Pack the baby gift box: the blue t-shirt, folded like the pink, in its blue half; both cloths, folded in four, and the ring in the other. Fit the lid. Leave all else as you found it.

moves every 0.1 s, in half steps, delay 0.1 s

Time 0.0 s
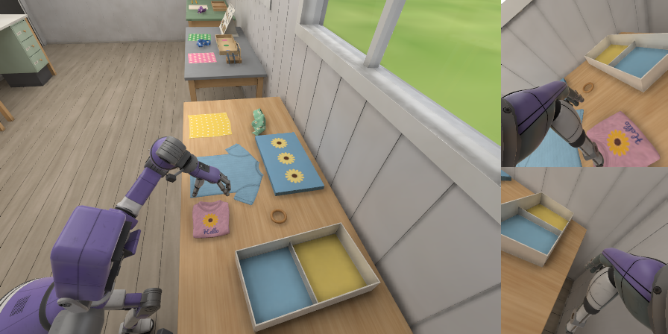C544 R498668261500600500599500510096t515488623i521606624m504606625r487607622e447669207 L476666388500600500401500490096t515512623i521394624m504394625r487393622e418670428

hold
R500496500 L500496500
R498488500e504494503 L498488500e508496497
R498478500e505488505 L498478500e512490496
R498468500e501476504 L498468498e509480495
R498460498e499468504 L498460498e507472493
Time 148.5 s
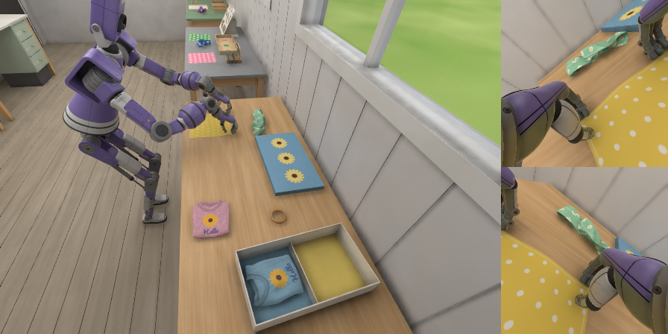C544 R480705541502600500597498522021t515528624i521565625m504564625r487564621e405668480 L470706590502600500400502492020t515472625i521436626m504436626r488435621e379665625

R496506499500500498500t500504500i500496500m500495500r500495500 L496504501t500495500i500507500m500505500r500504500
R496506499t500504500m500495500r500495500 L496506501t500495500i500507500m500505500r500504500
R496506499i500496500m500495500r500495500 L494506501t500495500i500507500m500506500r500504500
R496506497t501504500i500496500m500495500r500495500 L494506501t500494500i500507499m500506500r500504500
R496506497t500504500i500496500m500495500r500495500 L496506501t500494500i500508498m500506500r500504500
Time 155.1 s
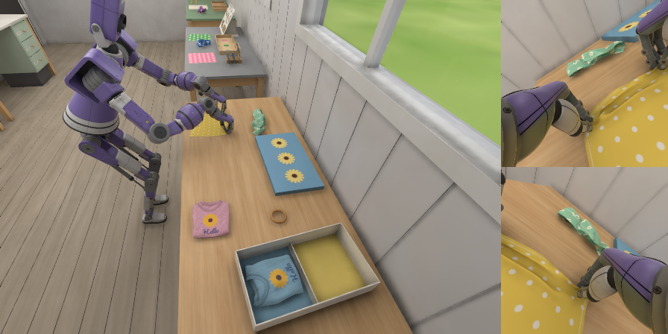C544 R479705540504600501597496522000t515539625i520553626m505548626r487547622e403669479 L465705588506599490401506491000t515463625i522451625m504452625r488453622e372668628

hold
Lm501509495
R500504498 L498504502
R498496498500500500500 L498496500500500500500
R496486499 L498490498
R494478499500498498500 L496482499502500498500
R492470499501498496500e502492486 L492476499501500496500
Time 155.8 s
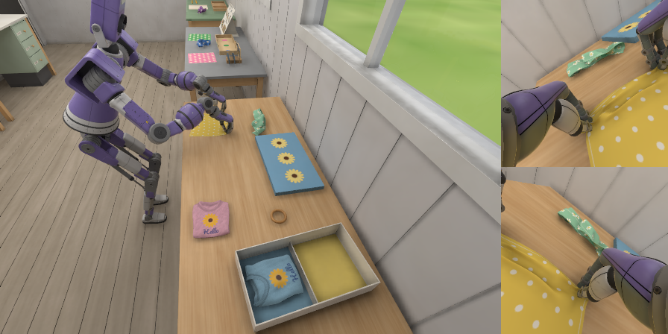C544 R478704540504600501597496522000t515539625i520553626m505548626r487547622e403669478 L465704588506599490401506491000t515463625i522451625m506451626r488453622e372668629

R488468498e502492482 L488474500501500496500
R483464496501498496500 L486472498501502496500
R479466495501498496500 L483470496
R477466495501498496500 L481470496502500498500
R473468495501498496500 L479474497501500496500
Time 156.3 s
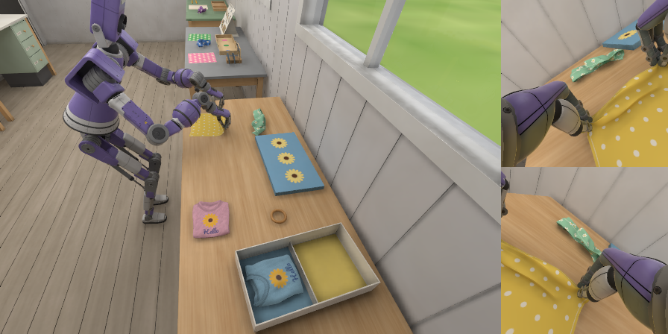C544 R475695539508600502597492524000t515539625i520553626m505548626r487547622e403668474 L461697588510599491401509492000t515463625i522451625m506451626r488453622e371667631

R471472494 L477476497501502496500
R469474494501498496500 L475478495501502496500e488494516
R467476494 L473480493501500496500
R467478492501498496500 L471484494501500496500
R465484493 L471486494501500496500
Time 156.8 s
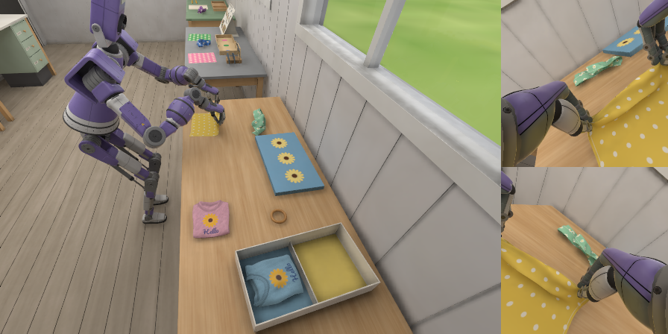C544 R467688538512599504596488525000t515539625i520553626m505548626r487547622e400669469 L455690586514599493401514493000t515463625i522451625m506451626r488453622e368666635

R463486493501498496500 L469486494501502496500
R462490491501498496500 L469492494502502498500
R461494491501498496500 L467494494502500498500
R469496494 L475496495502500498500
L488500498
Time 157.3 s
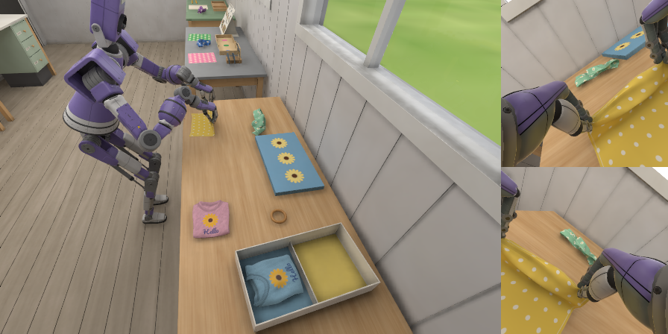C544 R457684536516599505595483527000t515539625i520553626m505548626r487547622e395670464 L447687585518598494402517494000t515463625i522451625m506451626r488453622e363667637

hold
L502502500500500500500
L500500500
hold
hold
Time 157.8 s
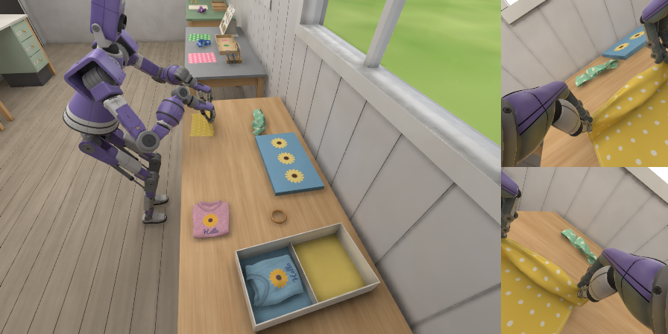C544 R455684536516599505595483527000t515539625i520553626m505548626r487547622e395670463 L446687585518598494402518494000t515463625i522451625m506451626r488453622e362667637

hold
hold
R482502498500500498500 L488500502500500498500
R465502496501498496500 L478502501501500496500
R459506495501498494500 L472506500501502496500
R461508495501498496500e477504479 L474508499501502496500
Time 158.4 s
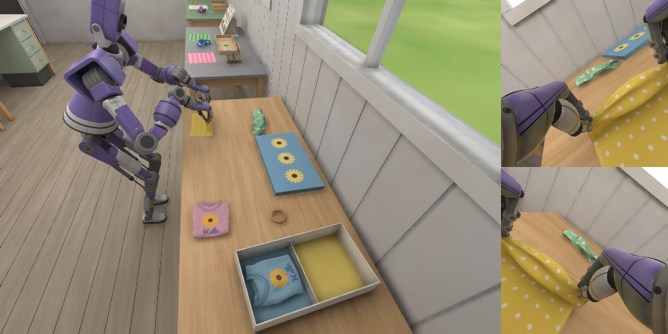C544 R451684535518598506594481527000t515539625i520553626m505548626r487547622e392671462 L443688585520598495402520494000t515463625i522451625m506451626r488453622e359668638

R461514497501498496500e475504479 L476512503501500496500
R464516499501498496500 L478514505501500496500
R466520498501498496500 L478516505501500496500
R466522498501498496500 L480518505501502496500
R467526498501500496500 L480520503501502496500
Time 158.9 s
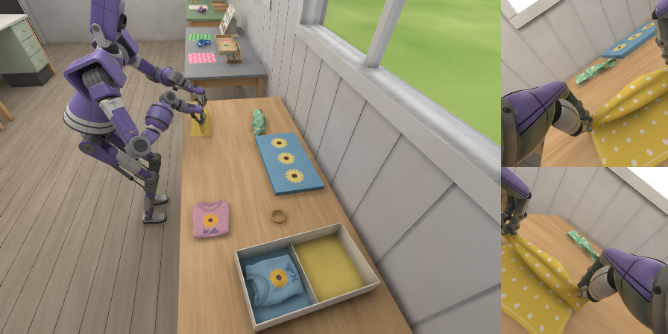C544 R441688535522597508593476529000t515539625i520553626m505548626r487547622e385673457 L437691586524597496403524495000t515463625i522451625m506451626r488453622e352668641

R471528496501500496500 L480524501503500496500
R475530495501498496500 L482524500e478502505
R477532495499498496500 L484526498501500496500
R479534495499498496500 L484528500501502496500
R481536496501498496500 L486530500501502496500
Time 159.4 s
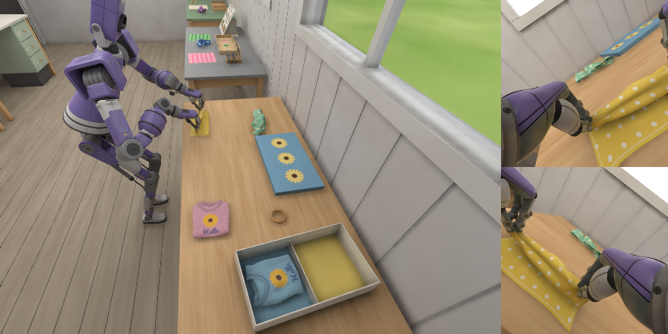C544 R434696534526596509592473529000t515540625i521553626m505548626r487547622e376675453 L432697586528596497404528496000t515463625i522451625m506451626r488453622e345669642

R488532498501498496500 L490524501
R492528497 L494522501502500498500
R496520497502500498500 L496518501502500498500
R498514498 L498512500
hold
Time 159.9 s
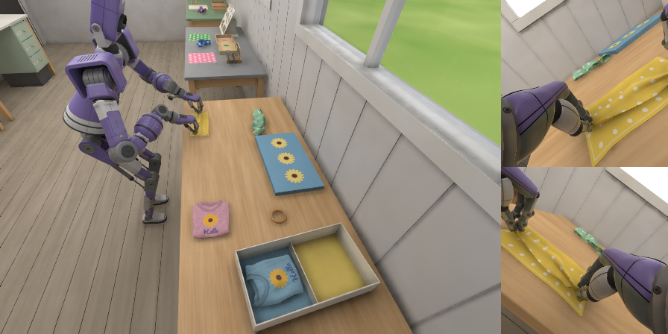C544 R431703534529595511591470530000t515540625i521553626m505548626r487547622e370676451 L430703585530595498405530498000t515463625i522451625m506451626r488453622e340671641

R500502500
L500502502
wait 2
R504500499499500506500t504533484m500490494 L503500504499498504500i496519491
R508498499497500510500t503522490i500489495m500498497r500506501e525494503 L504498503497498510500t502478490i498509495m498502497r499493501
R510498499498500514500t501500498i500507500m499514501r499516501 L506496501498500514500t500500497i499490500m498486500r499484501
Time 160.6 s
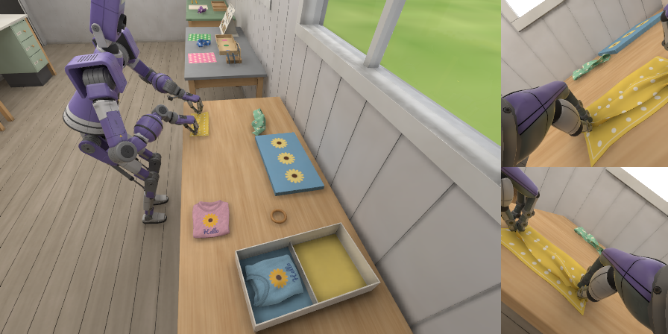C544 R431703534527596510591471530000t515540625i521553626m505548626r487547622e370676451 L430703585529596497404529497000t515463625i522451625m506451626r488453622e340671641

R508498499498502514500t500483499i500517499m499524501r499523500 L506496501496500515500t500517499i499478501m499478501r500476500
R508496501498502514500t499479500i499517500m499518500r500519500 L506496501496498515500t501520500i500476499m499476500r500483500
R506496503500500514500i500514499m500512498r501511499 L504496499496498515500t500518501i499482499m499486500r501492499
R506498503500500514500t500493500i500506499m500504498 L506496499496500515500t500507500i499493499r500494499
R508498501498502514500 L506496499496500515500t500501500
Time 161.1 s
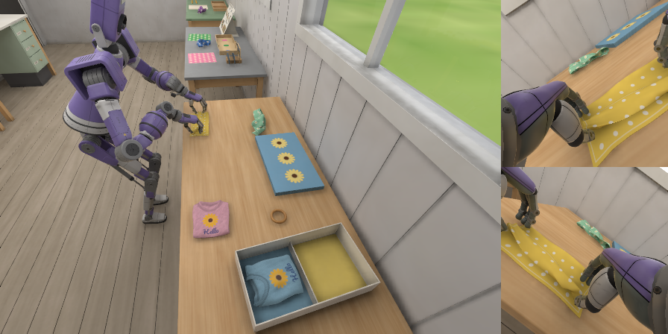C544 R433703534515598509594483529033t515523624i521571626m504571626r487572622e376675452 L431703586517598495402517495038t515480624i521427625m504426625r487429622e346670641

R508498501498502516500i500500501 L506498499496498515500
R506500503500500516500i500499500 L504502497498498514500m500501500
R505504505500500516500i500499500 L504504497498498514500i500500501
R507502505498502516500 L504504497496500517500e526494497
R506502503498502516500 L506504497496498517500
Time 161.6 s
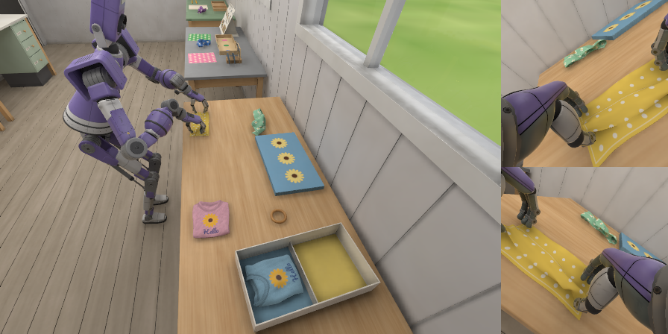C544 R434703535501600508596497529037t515521624i521572625m504573625r487573622e381675456 L431703585504600492400503494040t515481624i521425625m504426625r487425621e352669640

R504502503498502514500 L504504497498498514500
R500504502499500510500 L500504498499500510500
R496502501499500506500 L494502499499500506500
R490500497 L486502498
R486500498500500502500 L481502496
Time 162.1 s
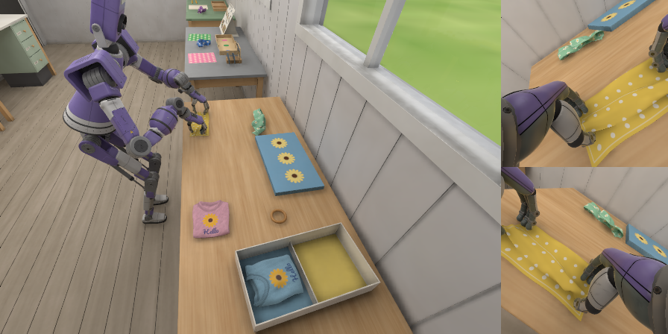C544 R434704535490599507596508528037t515521624i521572625m504573625r487573622e385675459 L431704584492599490401492493040t515481624i521426626m504426625r487425621e356669639

R483500496 L479500497500502502500
R485500496500498502500 L479500497
R485500496 L480500499
R486500498 L479500497
R484500498498500502500 L481500496498500502500
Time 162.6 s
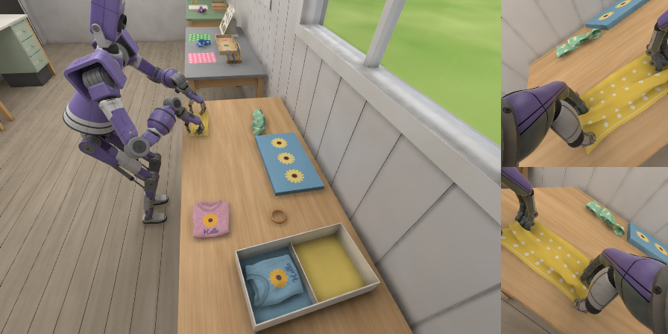C544 R430704534488599507595510528037t515521624i521572625m504573625r487573622e383675457 L426704584491599490401490494040t515481624i521426626m504426625r487425621e353669640

R484502498 L479500497498502502500
R486500498500498502500 L479500497
R486500498 L479502497500502502500
R486500498 L481500496
R484500498500500502500 L481500496
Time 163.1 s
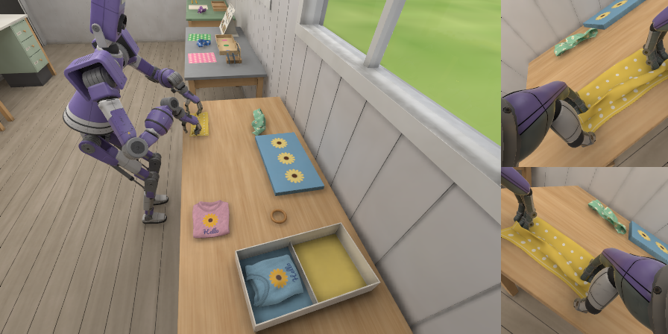C544 R426704534487599506595511529037t515521624i521572625m504573625r487573622e381675456 L420704583490599489401489495040t515481624i521426626m504426625r487425621e350669641

R483500496 L479500497498500502500
R485500496500498502500e499494490 L479502497
R485500496 L479500497500502502500
R486500498 L479500497
R484500498498500502500 L479500497
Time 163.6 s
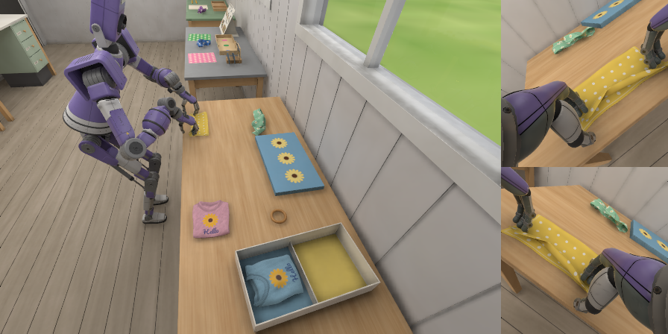C544 R422704533485599507595512530037t515521624i521572625m504573625r487573622e380674454 L415704582488599489401488496040t515481624i521426626m504426625r487425621e347668642

R484500498 L479500497498500502500e493494509
R486500498500498502500 L481500496
R487498496500498502500 L482498498500502502500
R492484497501496504500 L486484500501504504500
R497470496501496506500 L494470501499506506500
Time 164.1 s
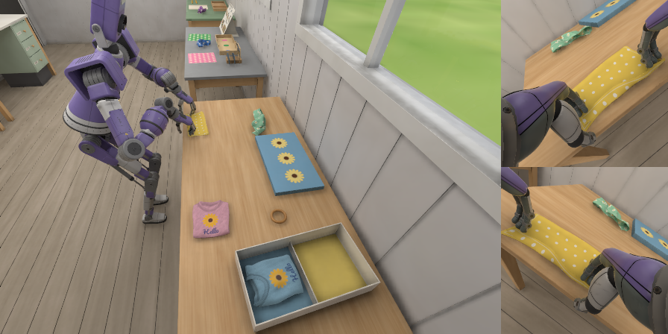C544 R418704532484599506594514531037t515521624i521572625m504573625r487573622e378675453 L410704581487599489401487497040t515481624i521426626m504426625r487425621e345667644

R501462496499494506500 L498462502497506506500
R500462498499494506500 L498462502497506506500
R500460498499494506500 L498460502497506506500
R500462498501494506500 L498462502499506506500
R502476498501496504500 L498476502
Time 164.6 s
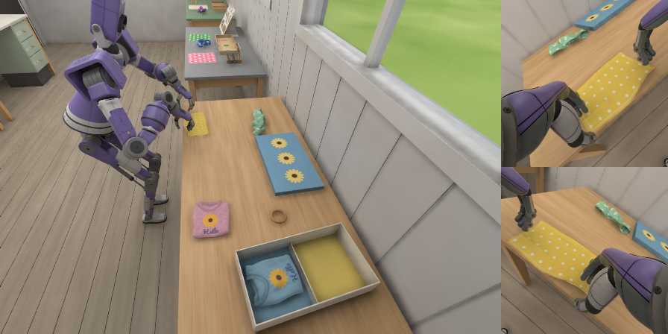C544 R417694531479598505592518535037t515521624i521572625m504573625r487573622e384672454 L408694582481597488402481502040t515481624i521426626m504426625r487425621e349664646

hold
R500500500
hold
Rt500496500i500504500m500503500r500504500 Lt500502500i500498500m500497500r500498500
R500500502500498500500t500494500i500506500m500506500r500506500 L504500501498502500500t500504500i500496500m500496500r500496500
R500498502500494500500 L506498503498506498500
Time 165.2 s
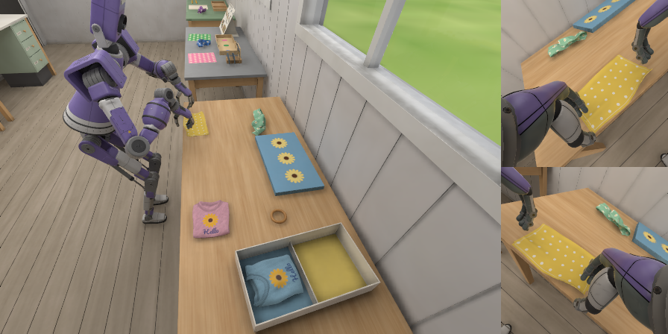C544 R417691531477597505591520537038t515520624i521573625m504574625r487574622e385672454 L408691582479597488402480504041t515481624i521425626m504425625r487424621e351663646

R501498504502490498500 L509496507499508496500
R499496504501488496500 L511496509499510496500
R497496506501484496500 L513496510499512496500
R499496510501482496500 L516496512499516496500
R500496512501478496500 L520496514499518494500
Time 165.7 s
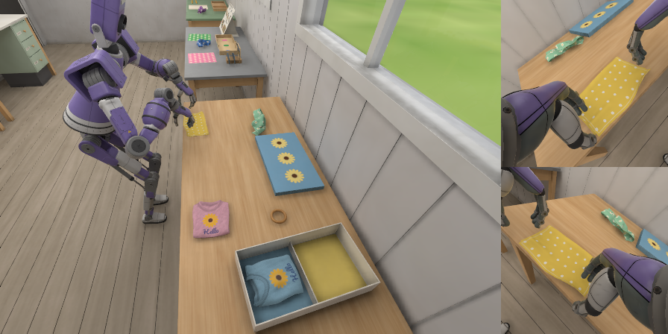C544 R417691532479598503587518546048t515515624i521578625m504579625r487579621e386671453 L411691584481598489402482512047t515485624i521422626m504422626r487421621e350661648

R498494514503476494500 L522494515497520492500
R496496517503474494500 L522494515497522492500
R494496519503472494500 L522496515499524492500
R497496521503472494500 L522498513499524492500
R497496523503472492500 L522498511497524492500
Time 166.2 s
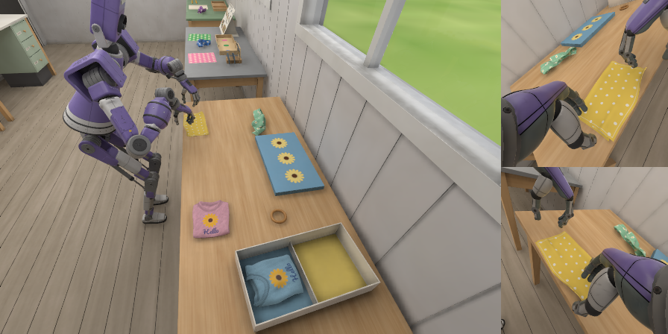C544 R416690536484599501575512565048t515515624i521578625m504579625r487579621e388670453 L417689588485598491406488531048t515485624i521422626m504422626r487421621e349657652

R495498525505472491500 L519498510497524492500
R495500525505472493500 L517498508499522492500
R495498525503472494500 L517498508499522492500
R497498525503470494500 L517500506497524494500
R495500527503472494500 L515500504497524494500
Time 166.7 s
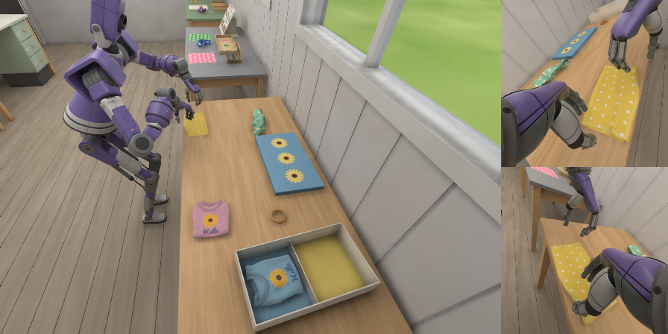C544 R415689543491600500554505584048t515515624i521578625m504579625r487579621e391669456 L422689590490599492415496553048t515485624i521422626m504422626r487421621e350654653

R495500527503472494500 L514500502499524492500
R494500529503470494500 L512500500499524494500
R496500529503472494500 L512500498498524498500
R496502531501472496500 L512502498500526500500
R494502533500472498500 L512502496500526500500
